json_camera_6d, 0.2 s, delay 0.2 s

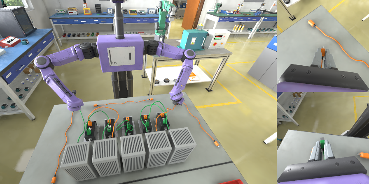R -487 99 995, -36 9 93, 88 -30 37, 15. L 330 91 1033, 33 38 86, 74 47 -49, 15. Base. Camera 787, 2 -75 -66
{"right": {"position": [-0.487, 0.099, 0.995], "rotation": [-0.312, -0.950, -0.026, 0.878, -0.299, 0.373], "gripper": 0.015}, "left": {"position": [0.330, 0.091, 1.033], "rotation": [0.587, -0.800, 0.123, 0.737, 0.465, -0.490], "gripper": 0.015}, "base": [0.000, 0.000, 0.000]}

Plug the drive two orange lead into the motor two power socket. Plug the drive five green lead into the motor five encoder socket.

{"right": {"position": [-0.436, 0.059, 0.898], "rotation": [-0.343, -0.903, 0.259, 0.910, -0.252, 0.328], "gripper": 0.000}, "left": {"position": [0.303, 0.047, 0.980], "rotation": [0.620, -0.760, 0.195, 0.742, 0.487, -0.461], "gripper": 0.000}, "base": [0.000, 0.000, 0.000]}
